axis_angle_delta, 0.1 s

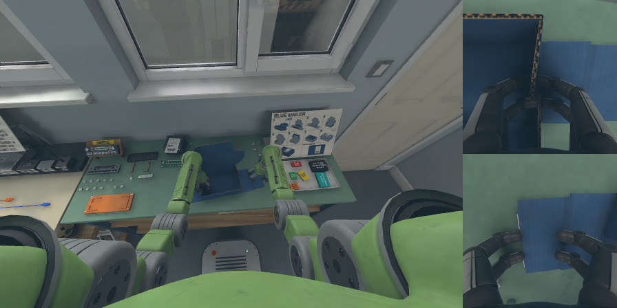R 497 -186 3, -2 16 -99, -15 98 16, 47, tips 18 -33 131, 18 31 131, -18 31 131, -18 -32 131. L 449 147 6, -15 -3 -99, -12 99 -1, 0, tips 18 -1 137, 18 -14 139, -18 -7 129, -18 7 129. Base. Camera 99 -6 862, 56 -3 -83, -6 -100 0

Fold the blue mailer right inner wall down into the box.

right position: 0.0 0.3 0.0; rotation: 0.82 0.56 0.08 0.5; gripper: 4.4; thumb: 0.0 0.3 0.0; index: 0.0 -0.3 -0.1; middle: 0.0 -0.3 -0.1; ring: 0.0 0.4 -0.1
left position: -0.3 0.0 -1.2; rotation: 0.57 0.82 0.11 0.7; thumb: 0.0 -1.3 -0.9; index: 0.0 1.1 0.0; middle: 0.0 1.0 -0.5; ring: 0.0 -1.0 -0.5
base: 0.0 0.0 0.0
